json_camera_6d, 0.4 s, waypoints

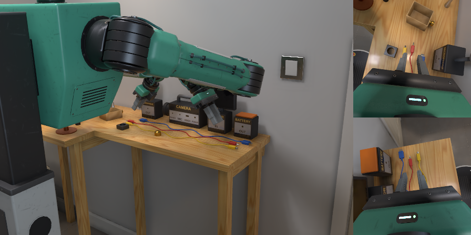R 155 11 1444, 50 86 -8, -57 26 -78, 28. L -174 -50 1671, -47 68 56, 57 -26 78, 28. Base. Camera 1396, -2 -95 -30
{"right": {"position": [0.155, 0.011, 1.444], "rotation": [0.651, -0.429, -0.627, -0.574, 0.262, -0.776], "gripper": 0.028}, "left": {"position": [-0.174, -0.050, 1.671], "rotation": [-0.680, -0.684, 0.264, 0.565, -0.261, 0.783], "gripper": 0.028}, "base": [0.000, 0.000, 0.000]}

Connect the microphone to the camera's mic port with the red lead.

{"right": {"position": [0.207, 0.078, 1.435], "rotation": [0.637, -0.416, -0.649, -0.604, 0.254, -0.756], "gripper": 0.028}, "left": {"position": [-0.204, 0.003, 1.717], "rotation": [-0.675, -0.687, 0.268, 0.573, -0.259, 0.778], "gripper": 0.028}, "base": [0.000, 0.000, 0.000]}
